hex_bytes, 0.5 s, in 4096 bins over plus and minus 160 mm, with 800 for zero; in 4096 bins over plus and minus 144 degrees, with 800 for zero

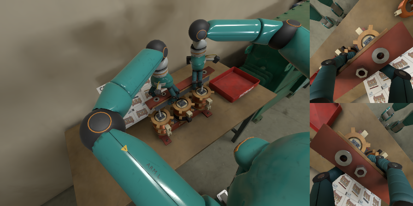R 127 484 502, 4 100 -3, -20 -3 -98, 51, tips 0 -35 145, 12 22 147, -12 43 147. L -31 485 406, 2 100 -6, -97 3 25, 52, tips 0 37 145, 12 -21 147, -12 -43 147. Base. Camera 755, -12 77 63, 99 16 0

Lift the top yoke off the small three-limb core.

A6EA2E82A800800800B87800800800800800800800800800A775E782D8028007EEB43800800800800800800800800800800800800
